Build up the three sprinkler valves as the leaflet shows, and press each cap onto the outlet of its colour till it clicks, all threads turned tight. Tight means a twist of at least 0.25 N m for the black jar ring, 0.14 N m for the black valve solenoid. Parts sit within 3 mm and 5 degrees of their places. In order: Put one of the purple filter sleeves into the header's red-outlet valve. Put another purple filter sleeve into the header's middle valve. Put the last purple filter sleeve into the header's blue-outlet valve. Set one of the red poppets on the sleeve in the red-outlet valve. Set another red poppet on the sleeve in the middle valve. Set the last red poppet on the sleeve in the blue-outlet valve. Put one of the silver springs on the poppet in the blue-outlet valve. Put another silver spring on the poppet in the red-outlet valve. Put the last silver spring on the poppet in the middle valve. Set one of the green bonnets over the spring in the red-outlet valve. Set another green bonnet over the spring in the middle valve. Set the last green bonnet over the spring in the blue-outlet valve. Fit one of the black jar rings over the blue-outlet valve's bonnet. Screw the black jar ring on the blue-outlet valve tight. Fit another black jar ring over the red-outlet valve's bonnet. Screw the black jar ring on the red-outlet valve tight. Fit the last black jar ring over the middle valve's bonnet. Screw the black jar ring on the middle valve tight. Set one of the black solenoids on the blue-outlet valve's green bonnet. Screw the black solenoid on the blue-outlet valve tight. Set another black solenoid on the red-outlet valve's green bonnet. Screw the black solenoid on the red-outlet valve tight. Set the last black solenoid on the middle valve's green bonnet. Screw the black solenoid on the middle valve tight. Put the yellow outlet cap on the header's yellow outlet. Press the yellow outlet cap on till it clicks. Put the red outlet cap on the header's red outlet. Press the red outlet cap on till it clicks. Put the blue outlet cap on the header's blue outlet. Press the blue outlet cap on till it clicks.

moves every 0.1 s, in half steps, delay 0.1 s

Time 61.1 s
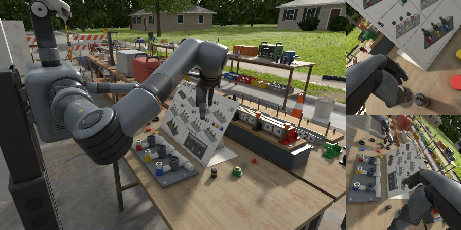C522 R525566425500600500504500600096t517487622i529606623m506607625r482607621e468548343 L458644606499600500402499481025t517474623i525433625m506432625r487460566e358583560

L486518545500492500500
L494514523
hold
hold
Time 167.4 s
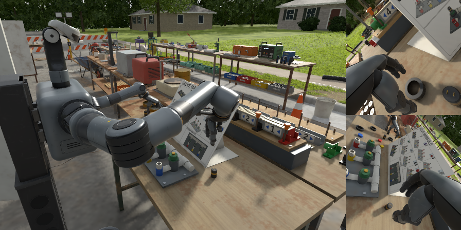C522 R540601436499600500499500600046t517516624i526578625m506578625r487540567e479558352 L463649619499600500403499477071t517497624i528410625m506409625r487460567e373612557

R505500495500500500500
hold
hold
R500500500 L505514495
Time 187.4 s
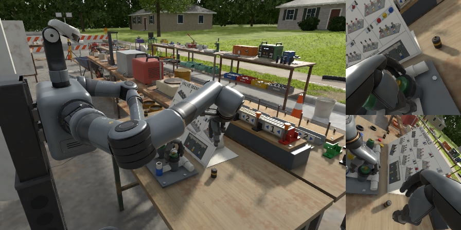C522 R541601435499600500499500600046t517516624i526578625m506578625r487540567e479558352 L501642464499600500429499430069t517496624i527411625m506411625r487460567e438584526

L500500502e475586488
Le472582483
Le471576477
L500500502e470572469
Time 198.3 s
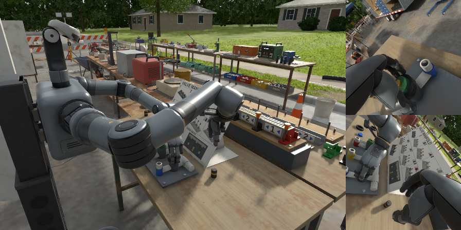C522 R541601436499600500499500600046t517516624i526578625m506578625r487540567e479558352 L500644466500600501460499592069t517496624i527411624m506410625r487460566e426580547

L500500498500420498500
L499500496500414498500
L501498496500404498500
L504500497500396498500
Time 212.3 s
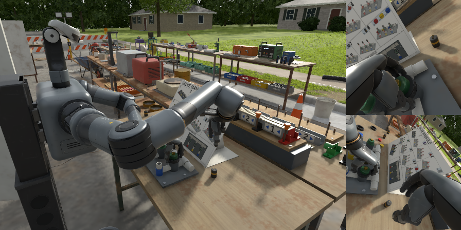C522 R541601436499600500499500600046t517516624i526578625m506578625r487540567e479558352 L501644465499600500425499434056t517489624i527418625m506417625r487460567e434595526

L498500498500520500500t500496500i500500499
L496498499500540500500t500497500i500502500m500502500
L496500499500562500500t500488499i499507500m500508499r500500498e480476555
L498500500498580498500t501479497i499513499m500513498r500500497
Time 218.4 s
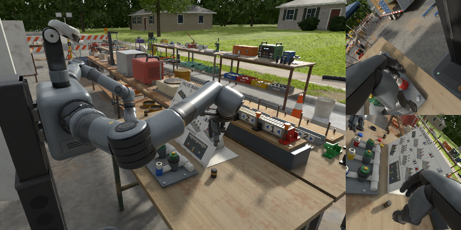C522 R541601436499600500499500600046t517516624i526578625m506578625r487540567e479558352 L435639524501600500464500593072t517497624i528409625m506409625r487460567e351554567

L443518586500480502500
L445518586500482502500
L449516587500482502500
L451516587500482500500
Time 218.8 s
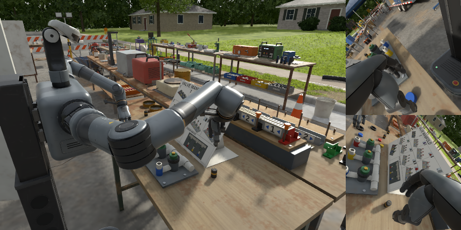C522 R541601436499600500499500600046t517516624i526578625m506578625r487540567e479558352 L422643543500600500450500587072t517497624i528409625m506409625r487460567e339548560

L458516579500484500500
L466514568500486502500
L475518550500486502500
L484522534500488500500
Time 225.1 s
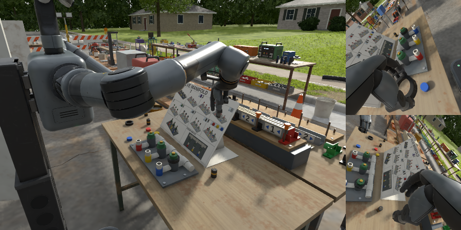C522 R541571436499600500499500600046t517516624i526578625m506578625r487540567e479528352 L429623548499600500414499551051t517488624i526421624m506420624r486457556e339521561

L554494461502470500500
L553492457500470498500
L553494459500468498500
L553494459500466498500e518562517
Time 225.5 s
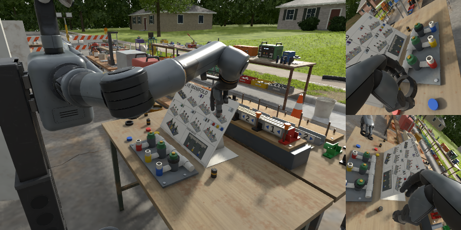C522 R541571436499600500499500600046t517516624i526578625m506578625r487540567e479528352 L441621539498600500405498530051t517488624i526421624m506420624r486457556e343529565

L564496451500456498500e532592520
L582496440500440498500t504472495e565624520
L586500441502426498500e593644509
L579510446502420498500e610646489
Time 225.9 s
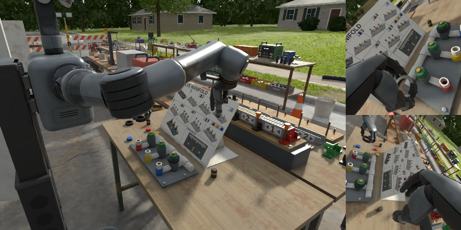C522 R541571436499600500499500600046t517516624i526578625m506578625r487540567e479529352 L457621527498600500401498487051t518488624i526421624m506420624r486457556e356554568

L563526455502418498500e612632468
L544540465502420500500
L526544477500426500500
L510544488500434502500e563560455
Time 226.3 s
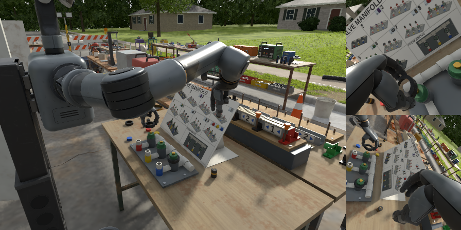C522 R541571436499600500499500600046t517516624i526578625m506578625r487540567e479529352 L468628519500600499425499433051t518488624i526421624m506420624r486457556e377579559

L501530496502456502500e542528474
hold
L500502500
hold
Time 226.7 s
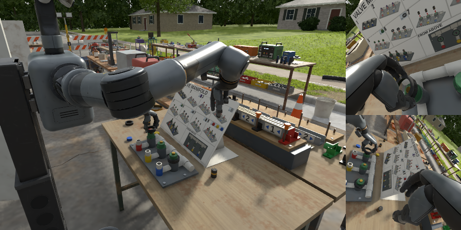C522 R541571436499600500499500600046t517516624i526578625m506578625r487540567e479529352 L468632518499600500440500420051t518488624i526421624m506420624r486457556e383583556

hold
L500510498
L500522498t501472495
L500522500
L500516502498500498500
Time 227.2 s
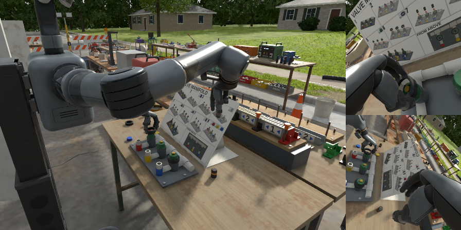C522 R541571436499600500499500600046t517516624i526578625m506578625r487540567e479529352 L468635518499600500439499420051t518488624i526421624m506420625r486457556e382584555

L498520500
L498528500
L500530500
L500524500
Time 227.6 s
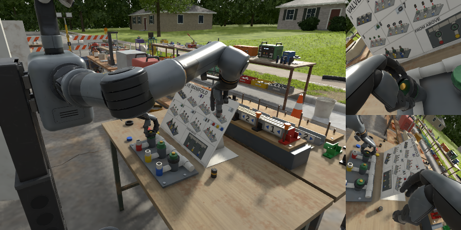C522 R541571436499600500499500600046t517516624i526578625m506578625r487540567e479529352 L468640518499600499439499420051t517488624i526421624m506420625r486457556e381585554

L500514498
hold
hold
hold
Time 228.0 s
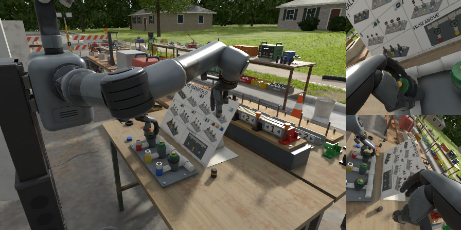C522 R541571436499600500499500600046t517516624i526578625m506578625r487540567e479529352 L468642518500600500439500420051t517488624i526421624m506420625r486457556e381586554

L498504498500522500500e491480518
L498504498500548500500
L498504500500574500500
L498504498500594500500e462426548
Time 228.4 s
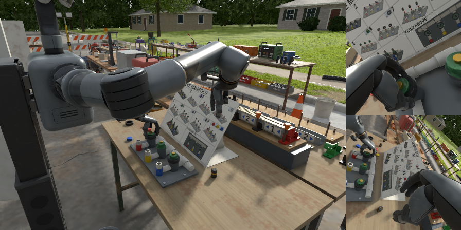C522 R541571436499600500499500600046t517516624i526578625m506578625r487540567e479529352 L468643518500600500422500437051t517488624i526421624m506420625r486457556e379582557

L498502498500602502500
L498502498498604502500
L498504498498604500500e512408532
L497502496498600500500
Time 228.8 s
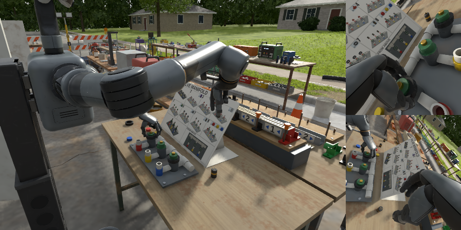C522 R541571436499600500499500600046t517516624i526578625m506578625r487540567e479529352 L468643518499600500402499519051t517488624i526422624m506420624r486457556e375560568

L498502498498574500500
L500502498498546500500
L500502498498536500500
L499502496498534500500
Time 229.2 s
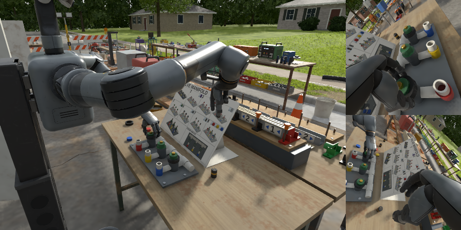C522 R541571436499600500499500600046t517516624i526578625m506578625r487540567e479529352 L467643518499600500419500558051t516488624i526422624m506420624r486457556e385544570

Re500500500 L499502494498534502500e567432487
L498502492500534502500
L500504500502530500500e565444475
L500502498502526500500t504471495i499511499
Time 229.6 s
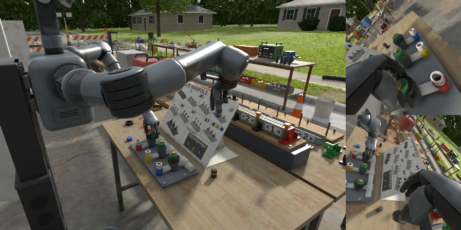C522 R541571436499600500499500600046t517516624i526578625m506578625r487540567e479529352 L468642519500600500435500576051t517489624i526422624m506421624r486457556e399529566

L497500494500524502500
L497500496498524502500
L497500496498520500500
L497500494498510500500
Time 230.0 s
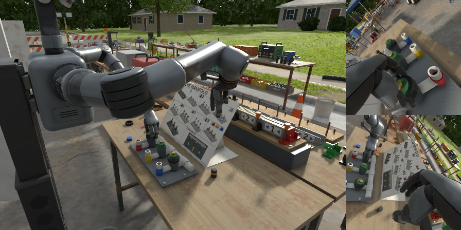C522 R541571436499600500499500600046t517516624i526578625m506578625r487540567e479529352 L467642519500600500448500586051t518489624i526422625m506421625r486457556e396535568

hold
hold
hold
Lt501485499i500506500m500507499
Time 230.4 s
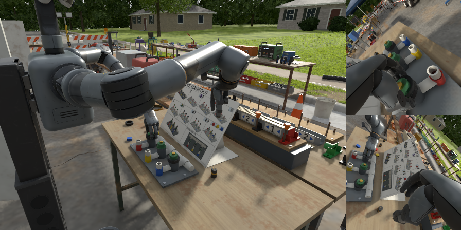C522 R541571436499600500499500600046t517516624i526578625m506578625r487540567e479529352 L467642519500600500449500586051t517489624i526422625m506421625r486457556e396536568

L499500494500500502500t500501500i500501500m500501500
Li500499500m500499500
L497502496t500501500i500498500m500498500
L498502498500498500500t501500500i500497500m500497500
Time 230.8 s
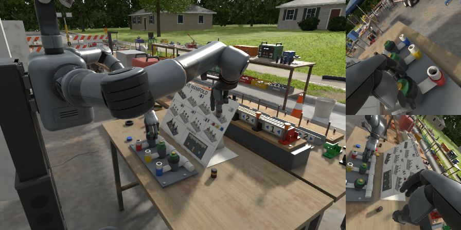C522 R541571436499600500499500600046t517516624i526578625m506578625r487540567e479529352 L467643518499600500449499586055t517492624i526421625m506420625r486457556e396536568

Lt501501500i500497500m500497500
Lt500506500i501491500m500492500r500502504
L500500500500498500500r500501505
L500500500500490500500t499503500r500501505
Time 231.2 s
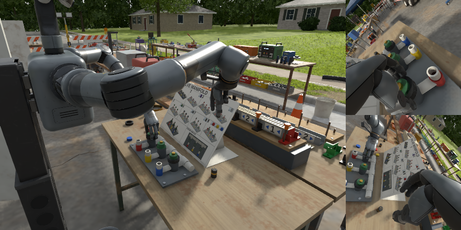C522 R541571436499600500499500600046t517516624i526578625m506578625r487540567e479529352 L467643518499600500448499585067t517497624i527413625m506413625r487458559e396536567

L500500502500482500500r500501506
L501500504500478500500t500499500
L501500506502478500500t500499500r500501504e511472494
L500500500500480500500t500499500
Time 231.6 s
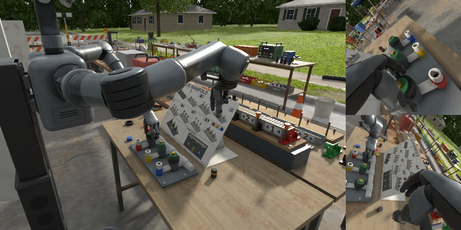C522 R541571436499600500499500600046t517516624i526578625m506578625r487540567e479529352 L467643519499600501436499576069t517497624i527411625m506411625r487459565e399530566

L499498496498480500500
L498500500500478498500r500500501
L500500508500478498500
L500498508500478498500
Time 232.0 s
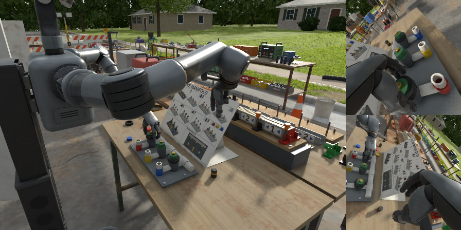C522 R541571436499600500499500600046t517516624i526578625m506578625r487540567e479529352 L467643519499600500424499565069t517496624i527411625m506411625r487459566e389540570

L501498504500482498500
hold
hold
L502500500
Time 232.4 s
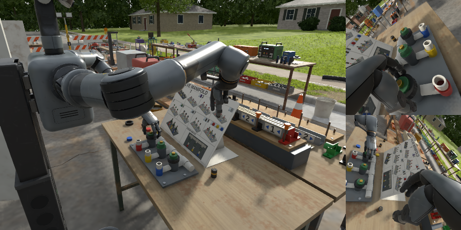C522 R541571436499600500499500600046t517516624i526578625m506578625r487540567e479529352 L467643519500600500419500559069t517496624i527411625m506411625r487459567e384544570

hold
Le496512499
Le482526499
Le469544498
Le467548496
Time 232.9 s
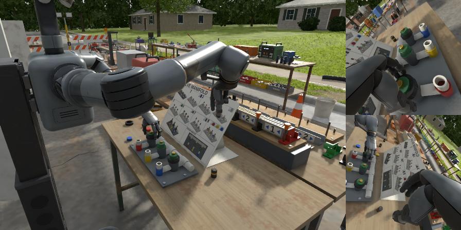C522 R541571436499600500499500600046t517516624i526578625m506578625r487540567e479529352 L467643519500600500419500559069t517496624i527411625m506411625r487459567e380550570

Le468552492
Le468552490
Le467556486
L500498500e468558482
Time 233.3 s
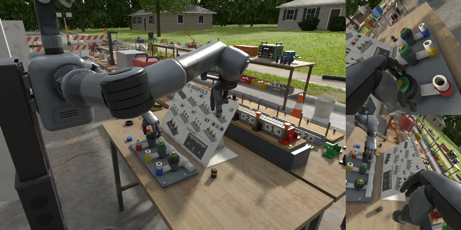C522 R541571436499600500499500600046t517516624i526578625m506578625r487540567e479529352 L467643519500600500419500559069t517496624i527411625m506411625r487459567e373561568

L500498500502500500500e469562475
Le470566471
Le473566466
L500500502e474568460
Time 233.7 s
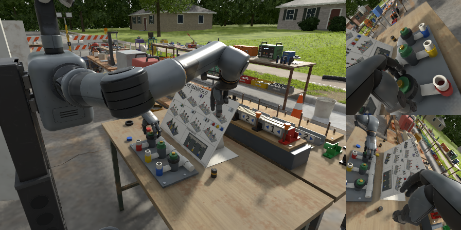C522 R541571436499600500499500600046t517516624i526578625m506578625r487540567e479529352 L467643519500600500419500559069t517496624i527411625m506411625r487459567e366575562

Le477568454
L498502502e485546466
Le495516487
hold
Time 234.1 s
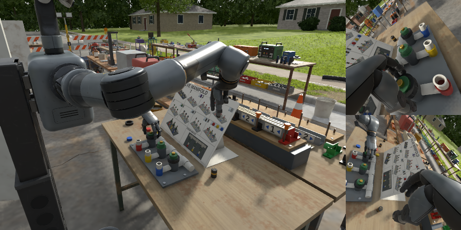C522 R541571436499600500499500600046t517516624i526578625m506578625r487540567e479529352 L467643519500600500419500559069t517496624i527411625m506411625r487459567e363585555

R500500500
hold
L500498498t500497500i500502500m500503500
L499498496t500495500i500503500m500505500
L499498494500498500500i500503500m500505500
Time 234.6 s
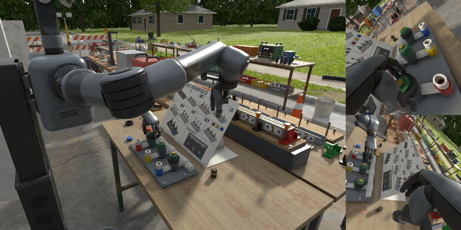C522 R541571436499600500499500600046t517516624i526578625m506578625r487540567e479529352 L467643519500600500419500559066t517495624i527412625m506412625r487459567e363585555

Lt500496500i500504500m500505500
L500500498500500500500t500496500m500505500
L500500498500502500500t500496500i500504500m500500499
Lt500496500i500504500m500499500
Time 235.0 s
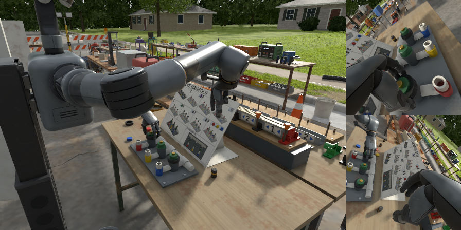C522 R541571436499600500499500600046t517516624i526578625m506578625r487540567e479529352 L467642518500600500419500559057t517490624i527416625m506417625r487459567e363585555

Lt500496500i500504500
L498498502500506500500t499500500i500500499m500501500
L501500504500526500500t500490499i500504499m500506499r500500499
L501502506500548500500t501480497i499510499m500511498r500500497
